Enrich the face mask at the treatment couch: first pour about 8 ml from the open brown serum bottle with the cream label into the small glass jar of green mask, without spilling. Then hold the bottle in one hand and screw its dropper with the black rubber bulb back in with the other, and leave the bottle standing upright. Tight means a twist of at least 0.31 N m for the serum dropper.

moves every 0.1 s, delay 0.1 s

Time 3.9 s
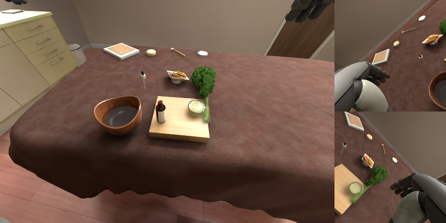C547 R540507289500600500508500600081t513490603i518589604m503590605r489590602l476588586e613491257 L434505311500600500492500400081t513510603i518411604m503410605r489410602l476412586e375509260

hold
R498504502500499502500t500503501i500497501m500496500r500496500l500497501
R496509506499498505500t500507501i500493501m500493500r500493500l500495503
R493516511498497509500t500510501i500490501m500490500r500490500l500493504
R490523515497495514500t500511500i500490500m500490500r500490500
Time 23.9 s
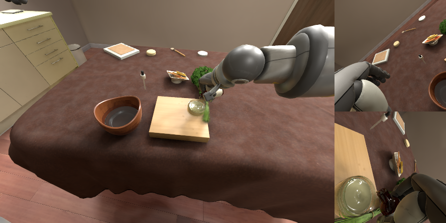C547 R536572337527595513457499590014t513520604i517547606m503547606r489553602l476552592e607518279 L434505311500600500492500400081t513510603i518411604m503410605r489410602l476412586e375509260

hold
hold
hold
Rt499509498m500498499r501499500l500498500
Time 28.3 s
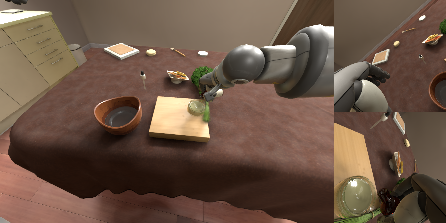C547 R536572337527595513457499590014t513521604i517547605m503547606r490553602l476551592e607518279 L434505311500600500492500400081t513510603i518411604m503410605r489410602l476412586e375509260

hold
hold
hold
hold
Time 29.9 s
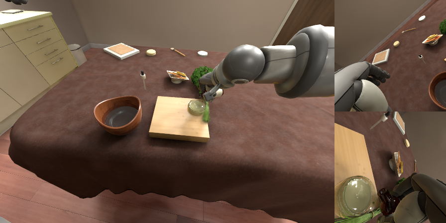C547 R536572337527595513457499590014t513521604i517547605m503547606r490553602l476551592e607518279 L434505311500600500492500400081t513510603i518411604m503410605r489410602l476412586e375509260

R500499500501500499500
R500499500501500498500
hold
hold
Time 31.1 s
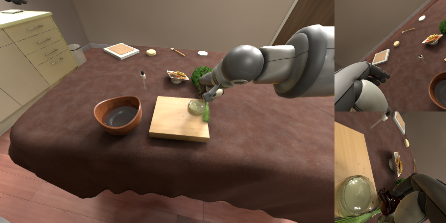C547 R536572337528595514457499590014t513521604i518547605m503547606r489553602l476552592e606518280 L434505311500600500492500400081t513510603i518411604m503410605r489410602l476412586e375509260

hold
hold
hold
hold
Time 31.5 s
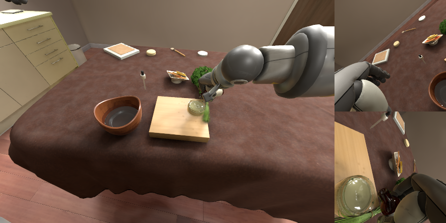C547 R536572337528595514457499590014t513521604i518547605m503548606r490554602l476552592e606518280 L434505311500600500492500400081t513510603i518411604m503410605r489410602l476412586e375509260

hold
Rt499508499r500498499l500498499
hold
hold
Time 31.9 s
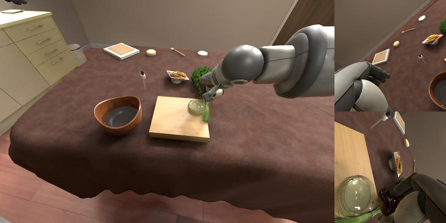C547 R536572337528595514457499590014t513520604i518547605m503548606r490553602l476551592e606518280 L434505311500600500492500400081t513510603i518411604m503410605r489410602l476412586e375509260

hold
hold
hold
hold
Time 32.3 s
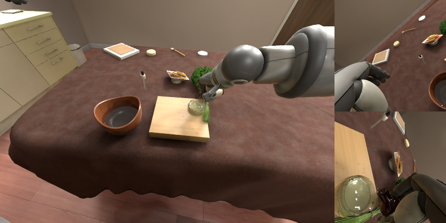C547 R536572337528595514457499590015t513520605i518547605m503547606r489553602l475551592e606518280 L434505311500600500492500400081t513510603i518411604m503410605r489410602l476412586e375509260

hold
hold
hold
hold
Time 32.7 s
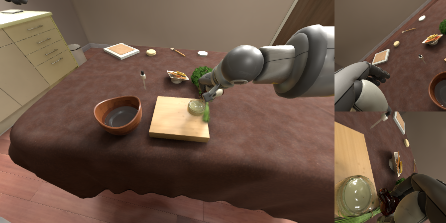C547 R536572337528595514457499590015t513520605i518547605m503547606r489553602l475551592e606518280 L434505311500600500492500400081t513510603i518411604m503410605r489410602l476412586e375509260

hold
hold
hold
hold
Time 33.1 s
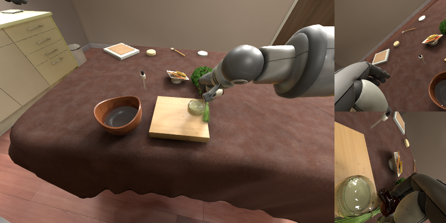C547 R536572337528595514457499590015t513520605i518547605m503547606r489553602l475551592e606518280 L434505311500600500492500400081t513510603i518411604m503410605r489410602l476412586e375509260

hold
hold
hold
hold
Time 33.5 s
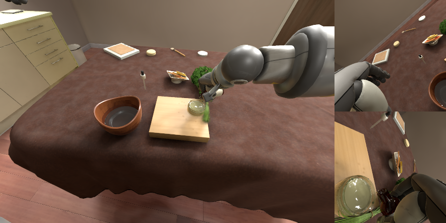C547 R536572337528595514457499590015t513520605i518547605m503547606r489553602l475551592e606518280 L434505311500600500492500400081t513510603i518411604m503410605r489410602l476412586e375509260

hold
hold
hold
Rt499510498m501498500r500499500l502499500
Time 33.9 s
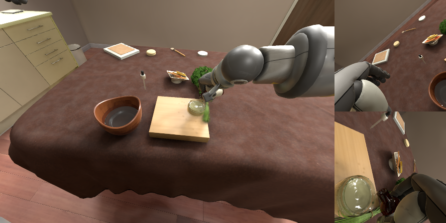C547 R536572337528595514457499590015t513520605i518547605m503547606r489553602l475551592e606518280 L434505311500600500492500400081t513510603i518411604m503410605r489410602l476412586e375509260

hold
hold
hold
hold
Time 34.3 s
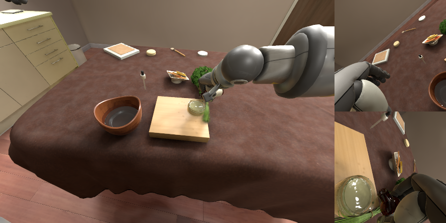C547 R536572337528595514457499590014t513520605i518547605m504548606r489554602l477552592e606518280 L434505311500600500492500400081t513510603i518411604m503410605r489410602l476412586e375509260

hold
hold
hold
Rt500509498l500499500
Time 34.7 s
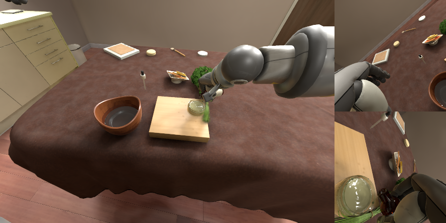C547 R536572337528595514457499590014t513521605i518547605m504548606r489554602l477552592e606518280 L434505311500600500492500400081t513510603i518411604m503410605r489410602l476412586e375509260

hold
hold
hold
hold
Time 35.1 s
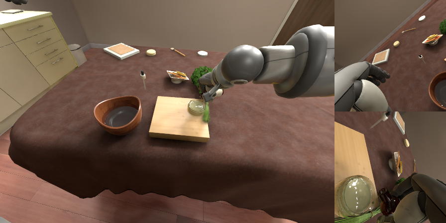C547 R536572337528595514457499590014t513521604i518547605m504548606r489554602l476552592e606518280 L434505311500600500492500400081t513510603i518411604m503410605r489410602l476412586e375509260

hold
hold
hold
hold
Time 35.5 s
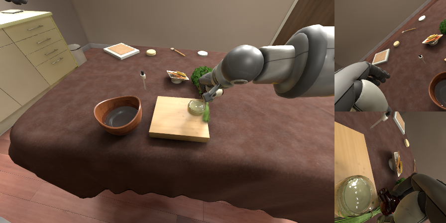C547 R536572337528595514457499590014t513521604i518547605m504548606r489554602l476552592e606518280 L434505311500600500492500400081t513510603i518411604m503410605r489410602l476412586e375509260

R500499500498501504500 Lt500498501i500502501m500503500r500503500l500502501
R500499499496501508500 Lt500494501i500506501m500506500r500506500l500504502
R501498499494500512500 Lt500491501i500509501m500509500r500509500l500506503
R500498500493500515500 Lt500490500i500510500m500510500r500510500l500506503
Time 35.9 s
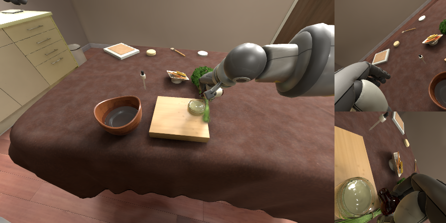C547 R535572337521597510458500591014t513521604i518547605m504548606r489554602l476552592e609519277 L434505311500600500492500400078t513506604i518416605m503415605r490415602l477415587e375509260

R499497500492500517500e511503488 Lt500490500i500510500m500511500r500511500l500505503
R498496499492500517500 L501501501t500490500i500510500m500511500r500511500l500506503
R495494499493501517500 L503504505t500494500i500502500m500501500r500506500l500508502
R490493497493502517500 L507510511t501480498i500509499m500505499r500505500l500509501
